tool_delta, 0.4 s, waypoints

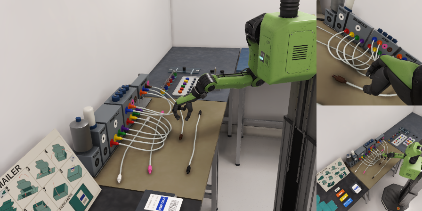R 73 788 1490, -10 100 -2, -95 -9 28, 26, tips 15 26 125, 23 67 125, 7 68 125, -10 40 66. Base. Camera 1720, -3 43 90, 100 6 0

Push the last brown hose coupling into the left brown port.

R500501501500500501499t501499499i500500500m500500500r500500500 B469498566
